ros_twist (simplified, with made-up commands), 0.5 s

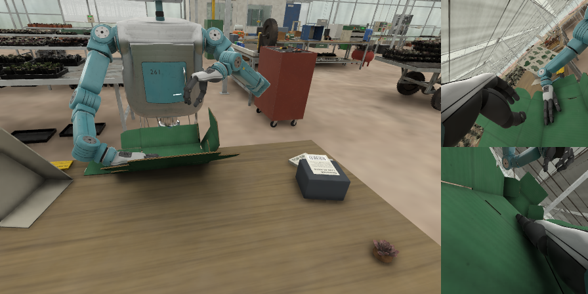R 532 -104 771, 3 38 -93, 5 92 38, 30, tips 55 104 75, 27 144 97, 4 154 102. L 473 78 1027, 24 -41 -88, -52 71 -47, 28, tips 16 -26 124, 21 -68 125, 4 -71 125. Base. Camera 1249 -22 1287, -84 23 -49, 24 97 3

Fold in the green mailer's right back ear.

right_twist: {linear: {x: 0.000, y: 0.000, z: 0.000}, angular: {x: 0.00, y: 0.00, z: 0.00}}
right_gripper: {position: 0.014}
right_thumb: {thumb_x: 0.000, thumb_y: 0.000, thumb_z: 0.000}
right_index: {index_x: 0.001, index_y: -0.001, index_z: 0.000}
right_middle: {middle_x: 0.000, middle_y: 0.000, middle_z: 0.000}
left_twist: {linear: {x: 0.013, y: -0.030, z: -0.055}, angular: {x: 0.34, y: 0.36, z: 0.44}}
left_gripper: {position: 0.036}
left_thumb: {thumb_x: 0.000, thumb_y: 0.008, thumb_z: 0.000}
left_index: {index_x: 0.000, index_y: -0.005, index_z: 0.000}
left_middle: {middle_x: 0.000, middle_y: -0.002, middle_z: 0.002}
cmd_vel: {linear: {x: 0.000, y: 0.000}, angular: {z: 0.000}}
